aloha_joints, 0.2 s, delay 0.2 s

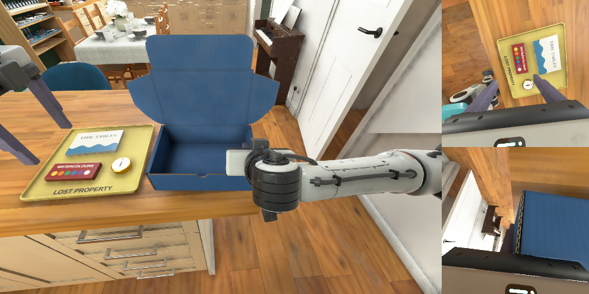R joints 74 29 -89 128 18 -99 92, 507 -76 68, 83 0 -56, 1 100 0, 9. L joints 116 65 -98 97 103 -104 -57, 439 369 161, 0 0 -100, 100 0 0, 100. Torso joints 390. Base. Head 0 45. Camera 152 0 427, 71 0 -71, 0 -100 0
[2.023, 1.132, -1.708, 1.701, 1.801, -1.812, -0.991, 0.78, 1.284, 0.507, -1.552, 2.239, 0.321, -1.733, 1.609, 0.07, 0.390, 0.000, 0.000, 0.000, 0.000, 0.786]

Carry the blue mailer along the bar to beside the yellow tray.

[2.023, 1.129, -1.708, 1.703, 1.801, -1.813, -0.986, 0.78, 1.282, 0.515, -1.551, 2.247, 0.319, -1.731, 1.612, 0.00, 0.391, 0.016, 0.000, 0.089, -0.001, 0.785]
